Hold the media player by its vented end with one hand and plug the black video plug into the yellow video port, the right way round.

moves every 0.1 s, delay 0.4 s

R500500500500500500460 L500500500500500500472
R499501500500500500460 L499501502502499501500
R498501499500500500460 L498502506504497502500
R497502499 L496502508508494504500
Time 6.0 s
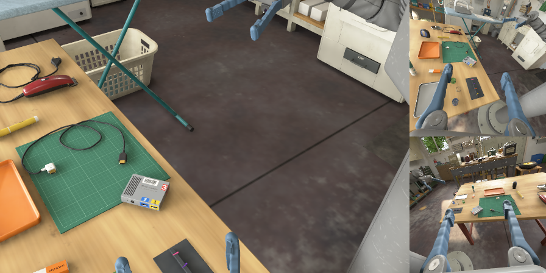C542 R517595455430526433432504573124e641604483 L494608319484536592598492521124e583594229

R496503498 L494502509511491506500
R495504498500500500460 L493501508514488508500
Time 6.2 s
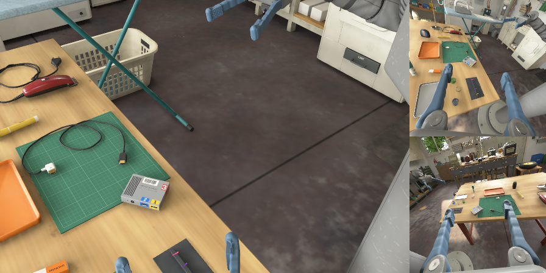C542 R517595455430526433432504573124e641604483 L494608319483536592598492521120e583594229

R493505498500500500460 L492501507516486509500
R493506498501499500474 L491500506517485509500
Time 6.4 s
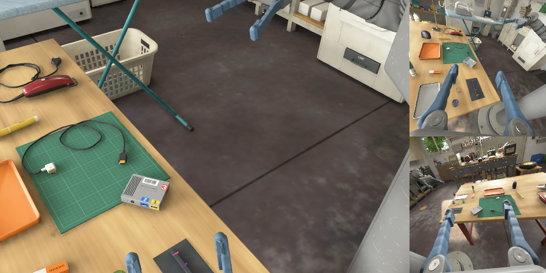C542 R517595455430526433432504573106e640604483 L494609320481532593597493523096e584596230

R492507498501499499500 L490500505517485509500
R492508497502498498500 L488500504517484509500
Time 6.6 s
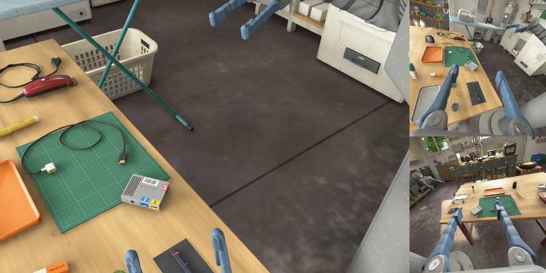C542 R516596454430526433432504573068e640604484 L493609321474525593596495528096e588601233

R491508497502498498500 L487500504517484509500
R489509497503496498500 L485501505517483509500
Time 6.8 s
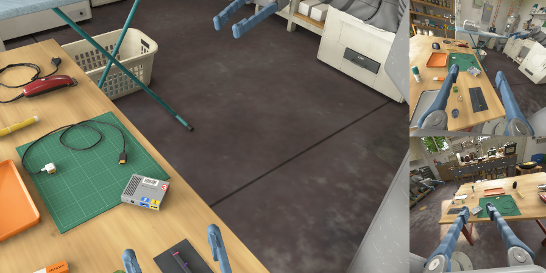C542 R515596454430526433432504573042e639605484 L492609322466515593594497535096e593607237

R488511497504495497500 L483501505517483509500
R486513496505494497500 L479501505516482508500
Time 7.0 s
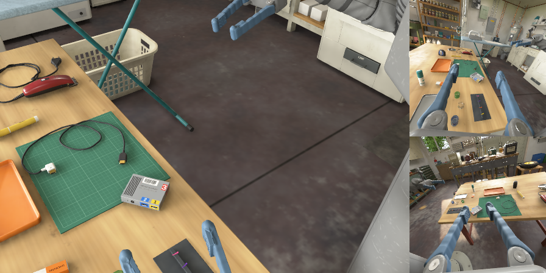C542 R514598454431527433431504572042e637604485 L490609323458505591591498542096e597613242

R484516496506493496500 L476501505516482507500
R481519495507492496500 L471502505515481506500
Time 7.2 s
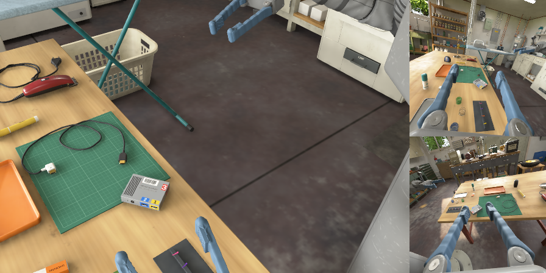C542 R512599453433529432430503571042e636604487 L488609324450494587587498549096e601619250

R477523495508491495500 L467503507514480505500
R471529493509488495500 L461505512512479503500
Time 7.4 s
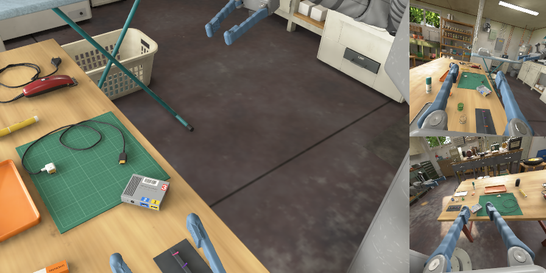C542 R510601453435532431428503569042e632602490 L485609325443484581582497557096e604625259

R464535490511486495500 L457508517510478500500
R459539489512484495500 L458513525506479496500
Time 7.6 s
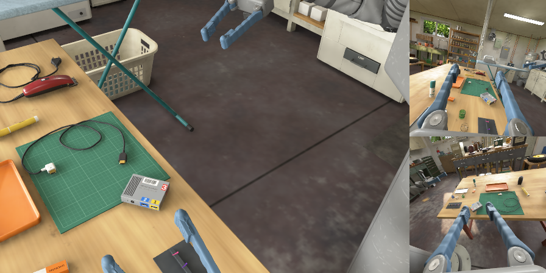C542 R507604452439535429425502566042e628600493 L480609325436475573576494565096e605630270

R456541488513483495500e424479519 L462517532502481492500
R458540488513484495500e424486509 L471520538499484489500
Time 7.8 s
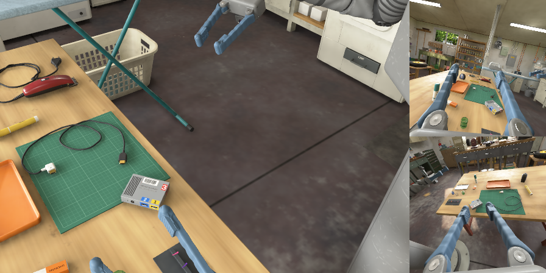C542 R503608451444540427421501561042e621598498 L475610327429468563569491572096e604634281

R461536488512485496500e430498497 L479522540496488487500
R464531488511487497500e437504489 L487522541495491486500
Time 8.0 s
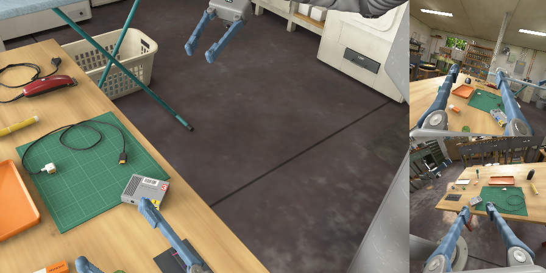C542 R497614449452546425416500554042e611594503 L468612330422466553560487579096e602636293

R468527487510488498500 L493518540494493487500e474493442
R471523487509489498500 L498519537494494488500
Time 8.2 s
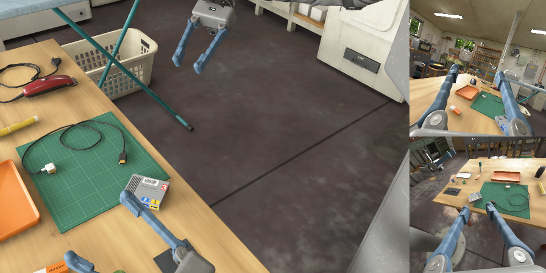C542 R490620447461552424411500546042e598591505 L462615336416470545551484584096e600637300

R474521487508490498500 L503521533493496488500
R476519488508490498500 L505526531492496486500
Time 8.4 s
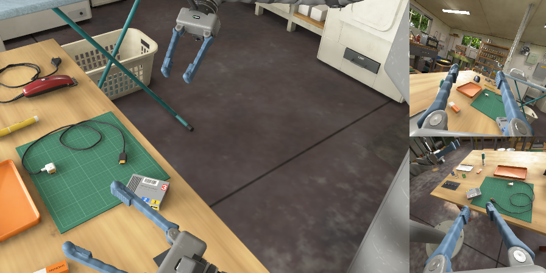C542 R484626445468557425408499538042e588592504 L459618343412477541545483588096e599637302

R475520487508489498500 L506529535490497483500
R473522485509488498500 L508531541488497481500
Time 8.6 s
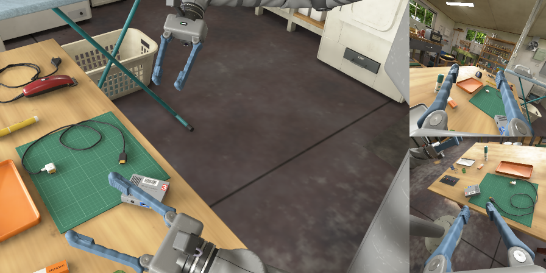C542 R479630443474561425405498532042e579593501 L458620349409484538541482590096e594636292

R472522485509487498500 L510531545487498479500
R474522485510487498500 L512531545487499478500
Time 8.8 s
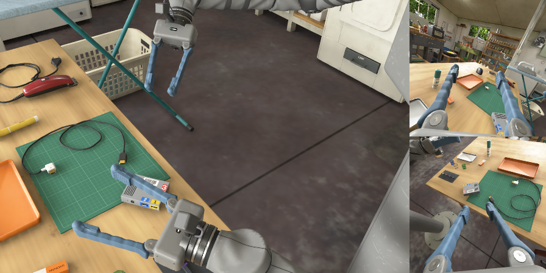C542 R475633441479564427404498527042e572593499 L459623354407491537538483591096e588633282

R476520486509488499500 L513529543487499477500
R478518486509489499500 L513528541487499477500
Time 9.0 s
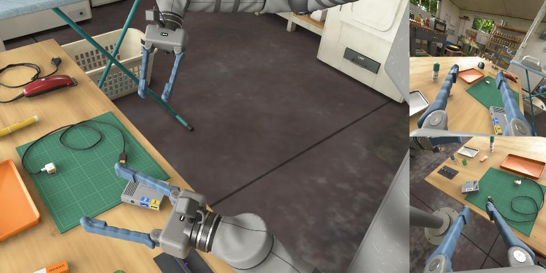C542 R471636439484568428402498520042e564593495 L460628360406502535534485593096e582632280

R480517486507490499500 L513528540487499477500
R480517486506491499500 L513529540487500478500
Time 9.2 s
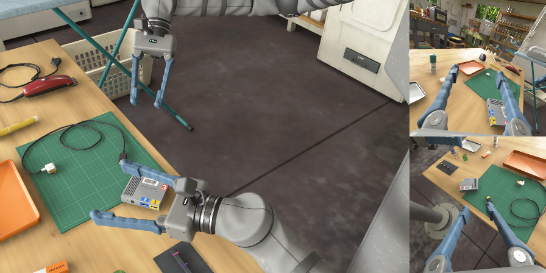C542 R467640436490571430401499513042e556592491 L462633367407515533531488594096e577631283

R480519485505493499500 L513530540488500480500
R481520484 L512531539490500482500
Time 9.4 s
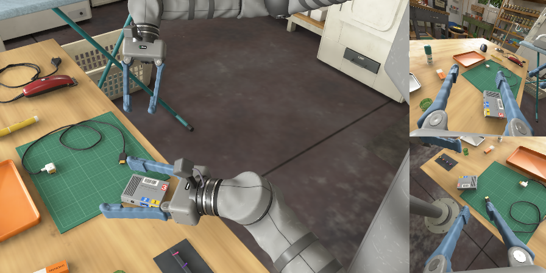C542 R463643434495574433400499506042e549591487 L464637374409528530529491595096e573631288

R484519485 L507529534493500488500
R488517487 L503526527496500493500
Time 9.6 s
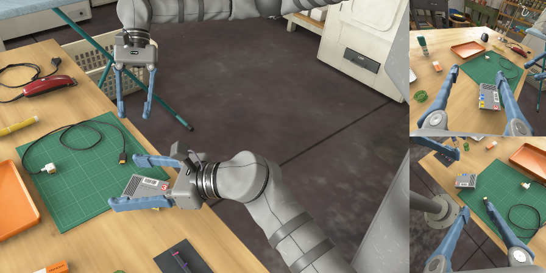C542 R460646432499577436400500501042e543590482 L466642380413541527527494596096e570631295

R493513491501500501500 L499519517
R496509495 L498512509
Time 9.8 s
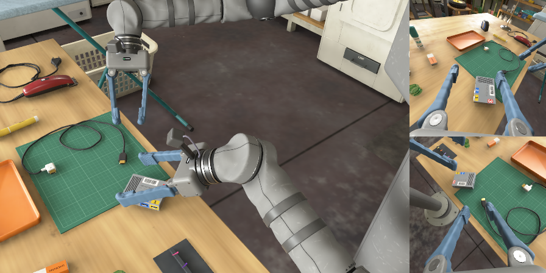C542 R457649430502578437400501497042e538589477 L468647386418551525527498596096e568631303

L498506504500500499500
hold
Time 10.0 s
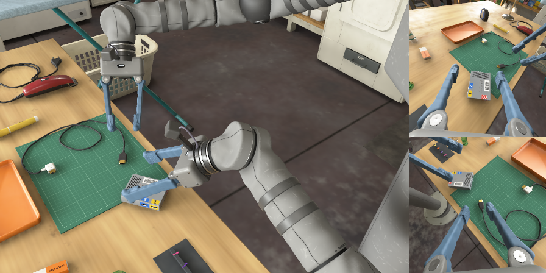C542 R455652427503578438400501497042e536589474 L469651391420556523527499596096e567631309

hold
R500500499
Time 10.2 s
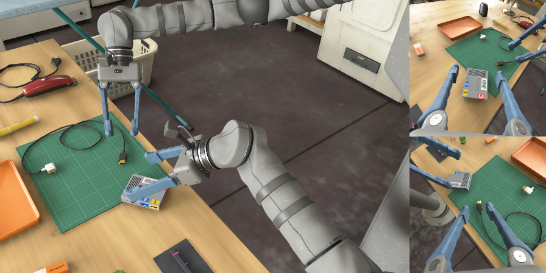C542 R454653426502578438400500497042e535590472 L468654393421557522527500596096e567630311

hold
hold
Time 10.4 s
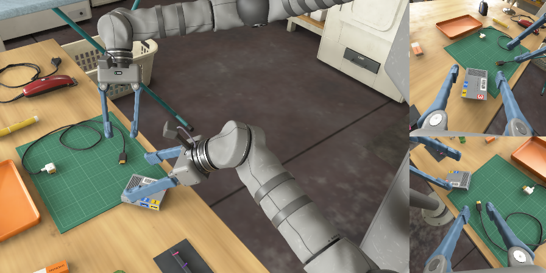C542 R454654426502579438400500497042e535590472 L468655394421557522527499596096e567630311

R500505498500499500500 L497505500
R499512495500498500500 L494510501501500501500
R499521491500497500500 L489518502
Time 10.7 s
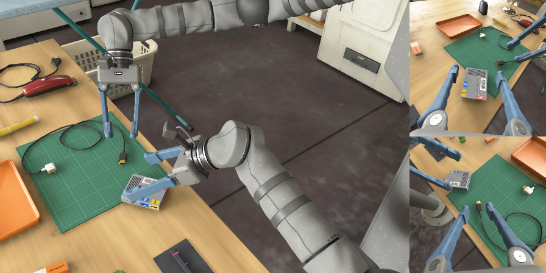C542 R454654426502579438400500497042e535590472 L468655394421557522527499596096e566630311

R499527489 L486522503
R500527489 L487523504
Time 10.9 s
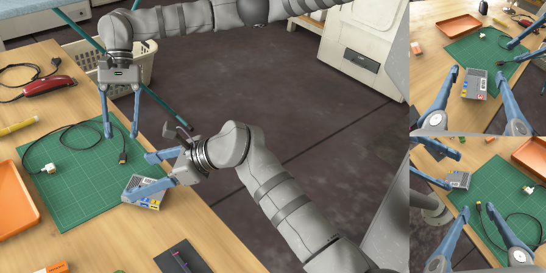C542 R454654426502579438400500497042e535590472 L468655394421557522527499596096e566630311

R501524491 L488519504
R501517494 L492514503
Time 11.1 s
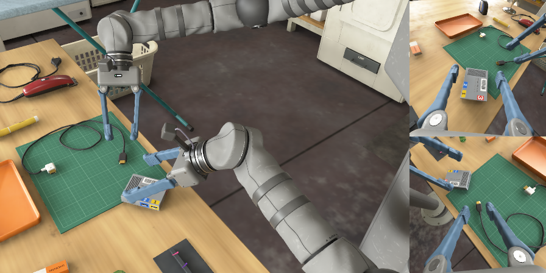C542 R454657425503579438400500495042e534590470 L467657394421557523527499596096e566630311

R500510496 L495509502
R500505498
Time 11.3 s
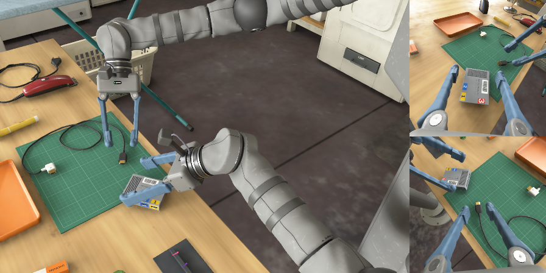C542 R454661423504578438400500494042e532592467 L464661395421557523527499596096e564629312

L499502500
hold
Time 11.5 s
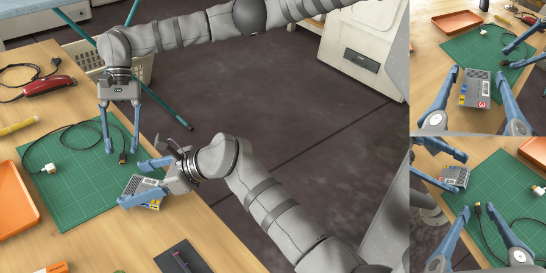C542 R454665422504579438400500494042e532593465 L463664395421556523527499596096e563628312

hold
R500500500500499500460 L500500500500500500460
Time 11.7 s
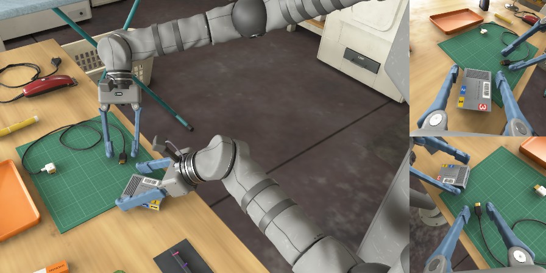C542 R454666421504579438400500494042e532593464 L462665395421556523527499596096e563628313

R499500500500498499460 L500500500500500500460
R499500500500498499460 L500500500500500500460
R499500500500499500463
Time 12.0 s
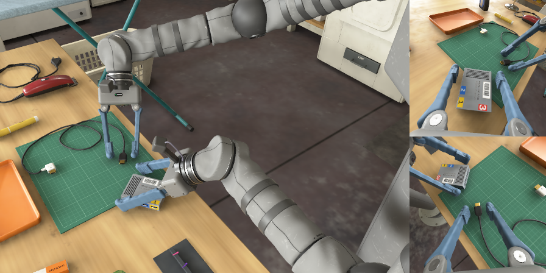C542 R454666421504579438400500494042e532593464 L462665395421556523527499596096e562628313

hold
R501500500 L500500500500500500460
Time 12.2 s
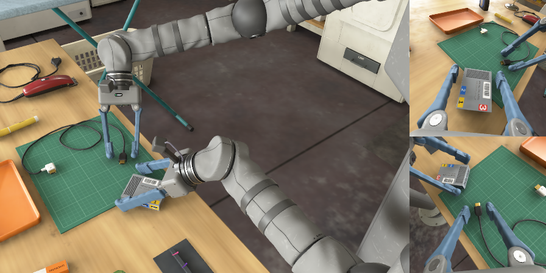C542 R454666421504579438400500493037e532593464 L462665395421556523527499596096e562628313

L500499500500499500490
L500499500500499501490
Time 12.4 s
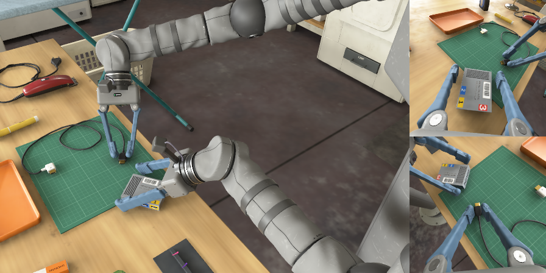C542 R453666421505579438400501492018e530592463 L462665395421556523527499596085e562628313

R500500500 L500499500500500501490
L500500500
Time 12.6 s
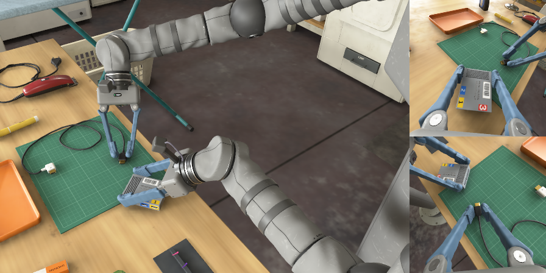C542 R454666421505579438400500492017e531592463 L462665395421556523527499596068e562628313

hold
hold
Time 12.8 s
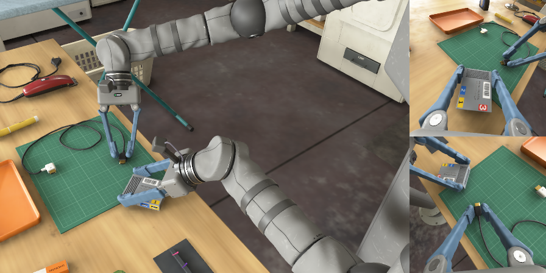C542 R454666421505579439400500492017e531593463 L462665395421556523526499596068e563628313

hold
hold
